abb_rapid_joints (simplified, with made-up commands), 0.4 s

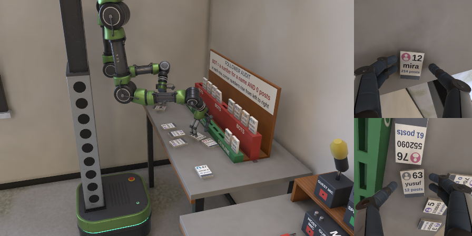R joints 23 -2 97 30 -68 129, 488 -335 46, 0 0 -100, -91 -41 0, 65, tips 0 -42 146, 12 41 147, -12 41 147. L joints -7 -7 102 39 -106 79, 385 112 46, 0 0 -100, -44 -90 0, 65, tips 0 42 145, 12 -41 147, -12 -41 147. Torso joints 712. Base. Camera -63 -1709 824, 26 87 -43, 96 -28 1
T_ROB_R: MoveAbsJ [22.6,-1.6,96.7,30.1,-68.3,128.8], v10, fine, tool0;
T_ROB_R: g_MoveTo 65.3;
T_ROB_R: Set_thumb [0.0,-41.6,145.5];
T_ROB_R: Set_index [11.5,40.8,146.7];
T_ROB_R: Set_middle [-11.5,40.9,146.7];
T_ROB_L: MoveAbsJ [-7.5,-6.7,101.7,39.4,-105.9,78.6], v10, fine, tool0;
T_ROB_L: g_MoveTo 65.3;
T_ROB_L: Set_thumb [0.0,41.8,145.1];
T_ROB_L: Set_index [11.5,-40.5,146.8];
T_ROB_L: Set_middle [-11.5,-40.6,146.7];
Set_torso [711.6];
Set_base [0.0,0.0,0.0];

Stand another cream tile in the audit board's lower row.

T_ROB_R: MoveAbsJ [22.2,-1.6,92.4,30.9,-63.8,127.0], v60, fine, tool0;
T_ROB_R: g_MoveTo 66.2;
T_ROB_R: Set_thumb [0.0,-41.0,145.5];
T_ROB_R: Set_index [11.5,41.5,146.7];
T_ROB_R: Set_middle [-11.5,41.6,146.7];
T_ROB_L: MoveAbsJ [-7.4,-6.7,97.7,38.1,-102.5,75.6], v60, fine, tool0;
T_ROB_L: g_MoveTo 66.0;
T_ROB_L: Set_thumb [0.0,41.3,145.2];
T_ROB_L: Set_middle [-11.5,-41.4,146.7];
Set_base [0.0,-0.1,0.0];
